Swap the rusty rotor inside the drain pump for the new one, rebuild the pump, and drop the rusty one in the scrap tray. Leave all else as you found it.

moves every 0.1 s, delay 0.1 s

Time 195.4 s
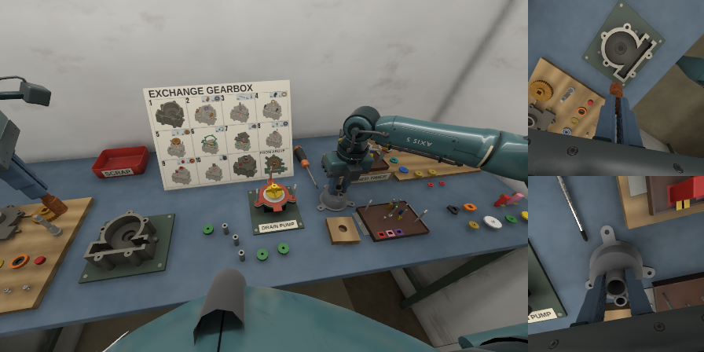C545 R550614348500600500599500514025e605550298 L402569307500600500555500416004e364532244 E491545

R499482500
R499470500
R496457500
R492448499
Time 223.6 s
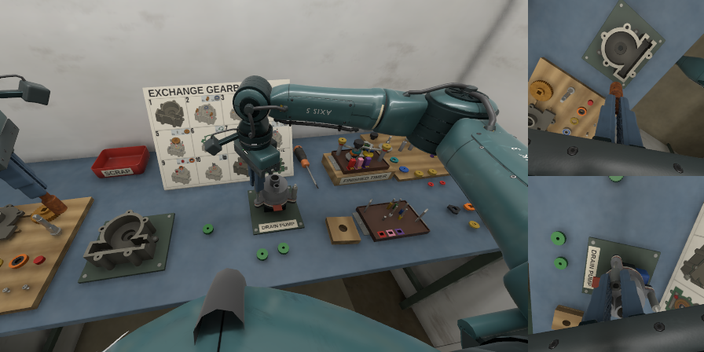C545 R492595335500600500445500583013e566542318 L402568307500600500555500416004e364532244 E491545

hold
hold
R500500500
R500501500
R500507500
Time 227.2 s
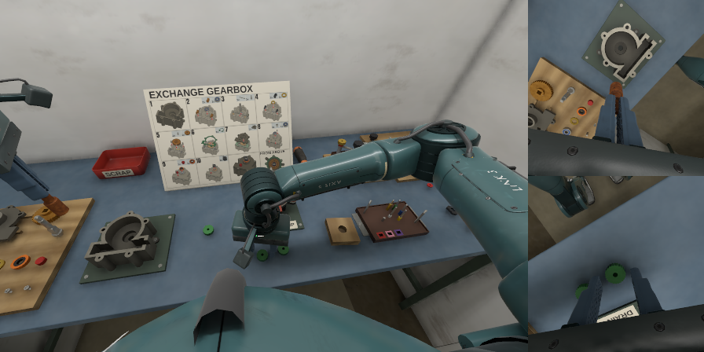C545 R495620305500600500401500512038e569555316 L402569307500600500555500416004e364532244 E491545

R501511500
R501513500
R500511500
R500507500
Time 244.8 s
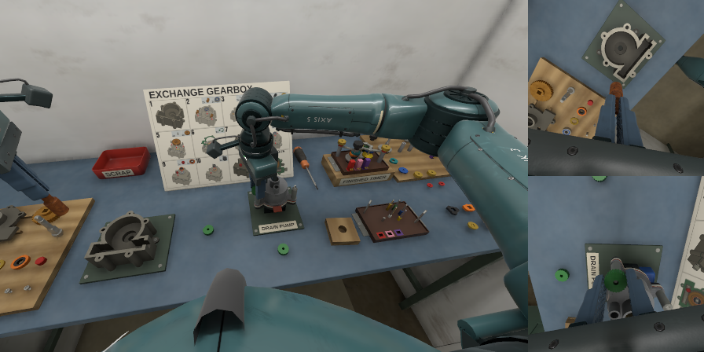C545 R493599335500600501471499596027e567543318 L402569307500600500555500416004e364532244 E491545

R500500499499562499500
R499500499499562499500
R499500499499562500500
R500500499499562500500
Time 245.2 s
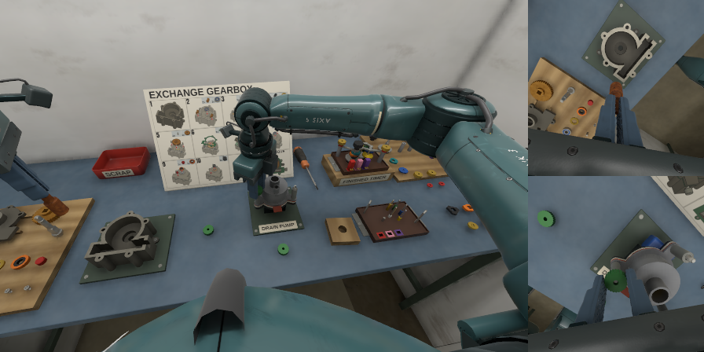C545 R493600335500600501556499583027e566543318 L402569307500600500555500416004e364532244 E491545

R500499500499562500500e501497500
R500499500500562500500
R500499500500562499500
R500499500500562499500
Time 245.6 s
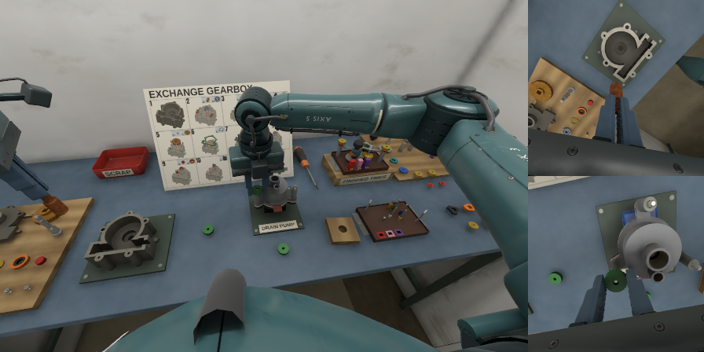C545 R493599334500600500600500509027e566542318 L402569307500600500555500416004e364532244 E491545

R500499500500562499500
R500499500500562499500
R500499500499562499500
R500499500499562499500
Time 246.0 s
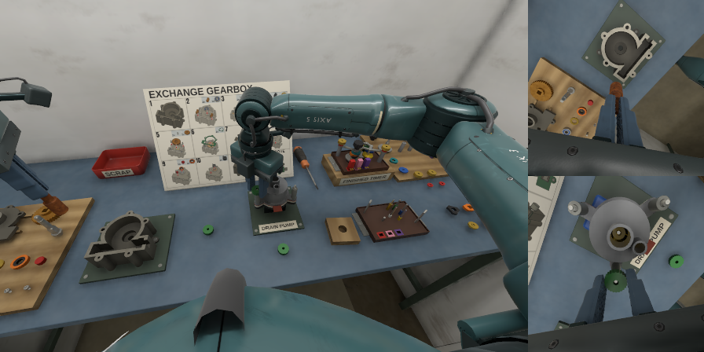C545 R492599335499600501570501429027e566543318 L402569307500600500555500416004e364532244 E491545

R500499499499558499500
R500499499499538499500
R500499499499515499500
hold
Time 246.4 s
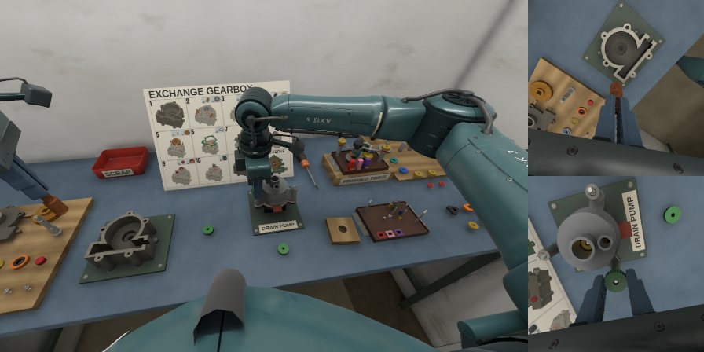C545 R492599335500600501512501401027e566544318 L402569307500600500555500416004e364532244 E491545

hold
R500499499499476500510
R500499499499451500508
R500499499499439500500
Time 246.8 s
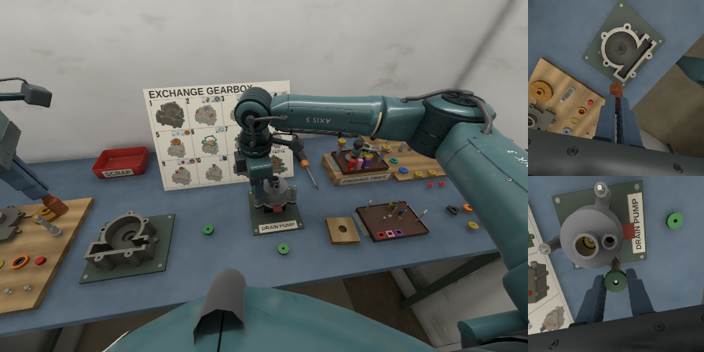C545 R492599335500600501533501406027e566544318 L402569307500600500555500416004e364532244 E491545

R500499499499438500500
R500499500499438500500
R500500500499438500500
R500500500500438501500e501496500
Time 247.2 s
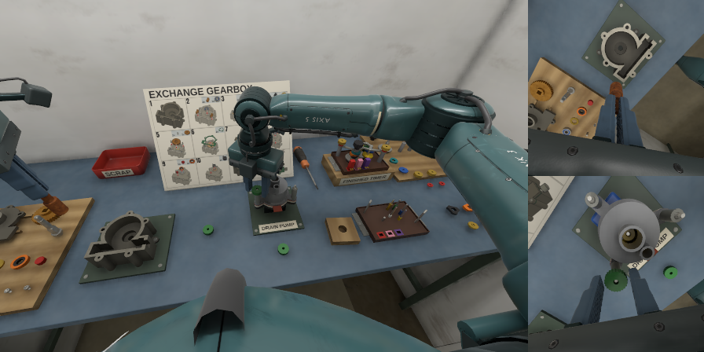C545 R492599335500600500594500465035e566544318 L402569307500600500555500416004e364532244 E491545

R501501500500438501500
R501500500500438501500
R500501500500438500500
R500500500500438500500
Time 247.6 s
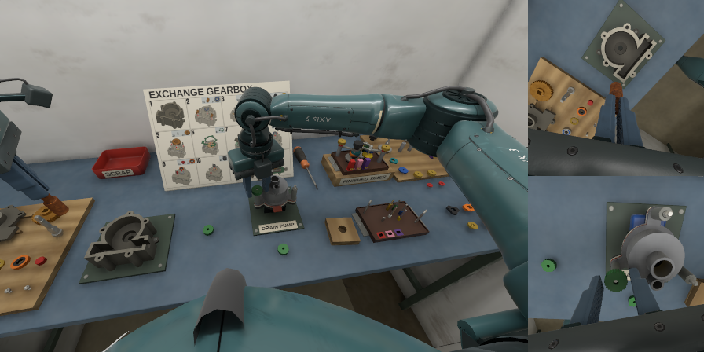C545 R493599334500600500586500551035e566543318 L402569307500600500555500416004e364532244 E491545

R500500500500438501500
R500500500500438501500
R500500500500439501500
R500500500500439500500
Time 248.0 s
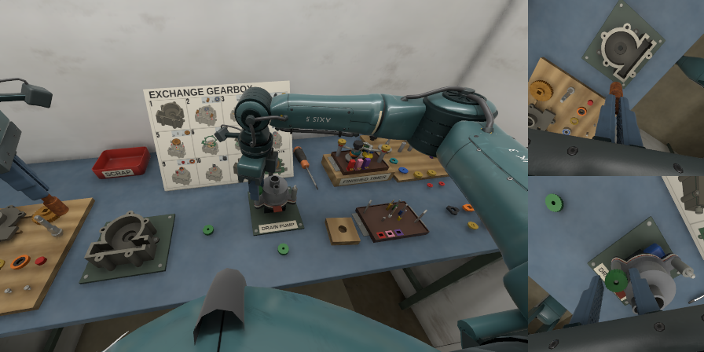C545 R493599335500600500515500599035e566543318 L402569307500600500555500416004e364532244 E491545

R500500500500438501500
R500500500500438501500
R500500500500438501500e501495500
R500500500500438500500
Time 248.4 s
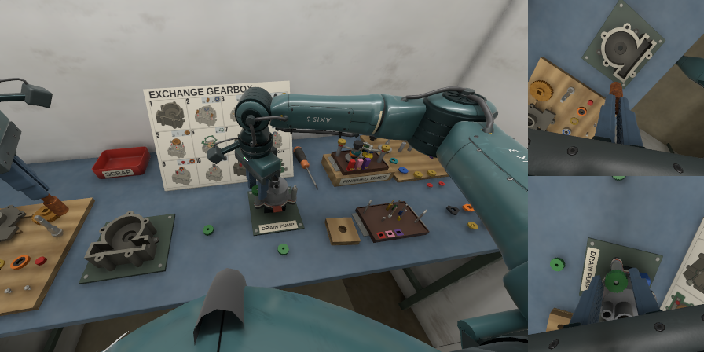C545 R493599334500600500434500575035e566543318 L402569307500600500555500416004e364532244 E491545

R500500500500438500500
R500500500500438500500
R500500500500438501500
R500500500500438501500
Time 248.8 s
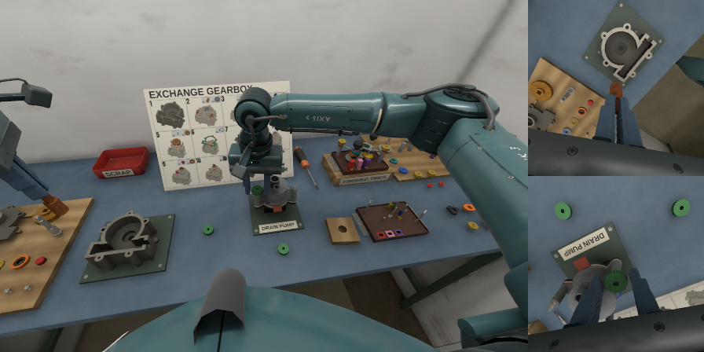C545 R492599335500600500400500496035e566542318 L402569307500600500555500416004e364532244 E491545

R500501500500438501500
R500500500500438500500
R500500500500442500500
R500500500500463500500
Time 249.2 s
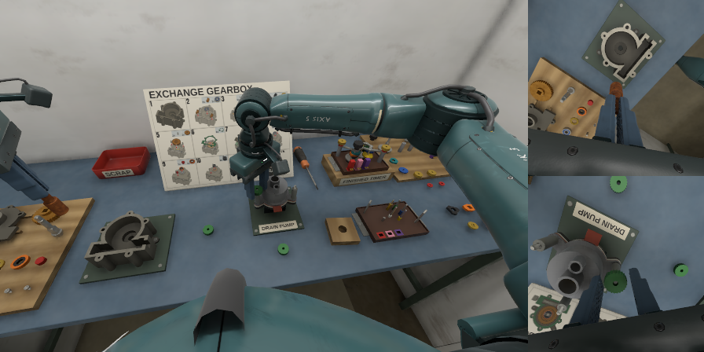C545 R492600334500600500440500420035e566542318 L402569307500600500555500416004e364532244 E491545

R500500500500485500500
hold
hold
R500500500500525500465
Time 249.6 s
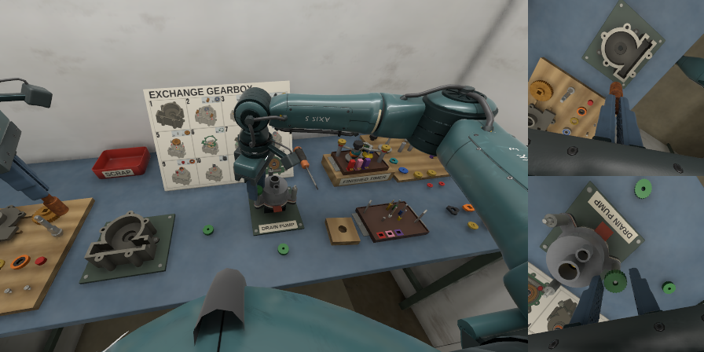C545 R492600334500600500459500409035e566542318 L402569307500600500555500416004e364532244 E491545

R500500500500550500500
R500500500500561500500
R500500499500561499500e500499500
R500500499500562499500
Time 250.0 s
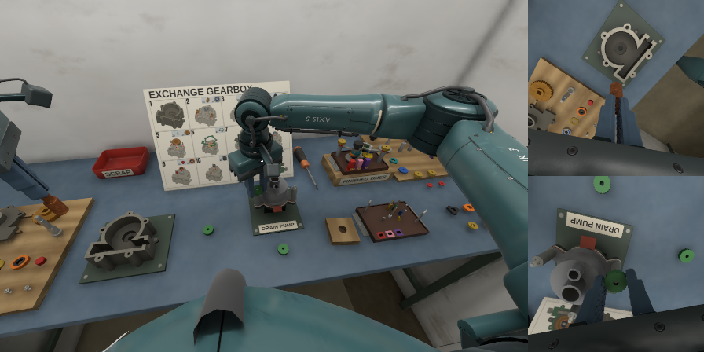C545 R492600335500600500412500453027e566543318 L402569307500600500555500416004e364532244 E491545

R500500499500562499500
R500500499500562499500
R500500499500562499500
R500500499499562499500
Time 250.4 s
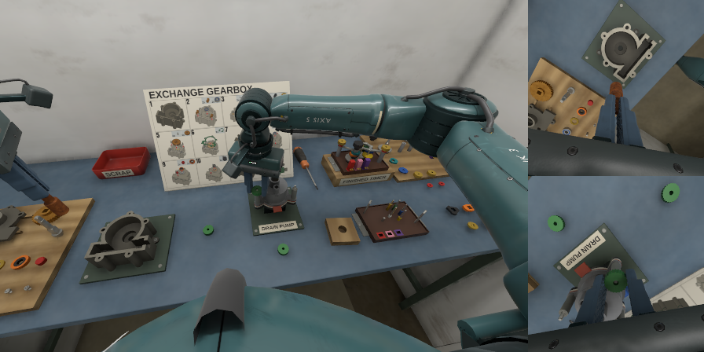C545 R492600335499600500408499539027e566543318 L402569307500600500555500416004e364532244 E491545

R500500499499562499500e500498500
R500500499499562499500
R500500499499562499500
R500500499499562499500
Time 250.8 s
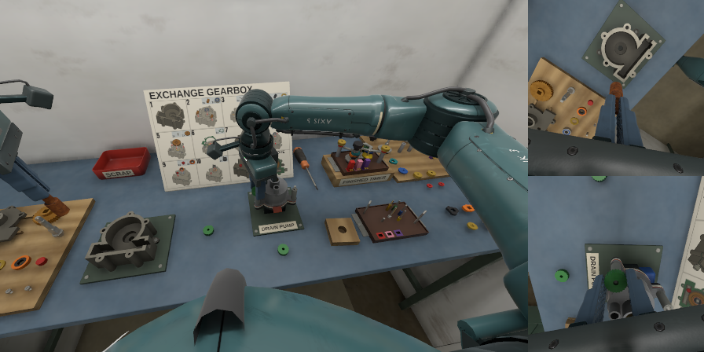C545 R493600335499600501472499596027e567543318 L402570307500600500555500416004e364532244 E491545

R500500499499562499500
R500500499499562499500
R500500499499562499500
R500500499499562500500
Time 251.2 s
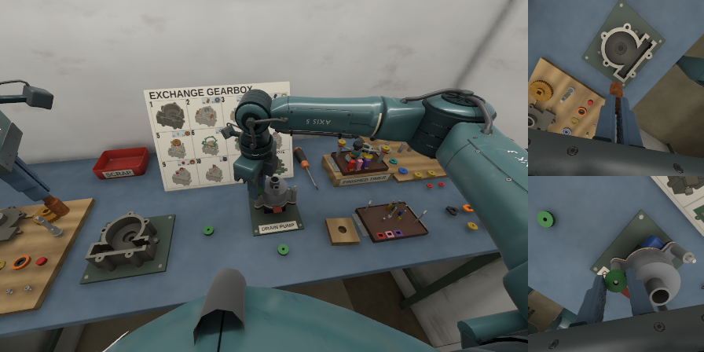C545 R493600335500600501556499583027e566544318 L402570307500600500555500416004e364532244 E491545

R500500499499562500500e500499500
R500500500499562500500
R500500500499562500500
R500500500499562499500
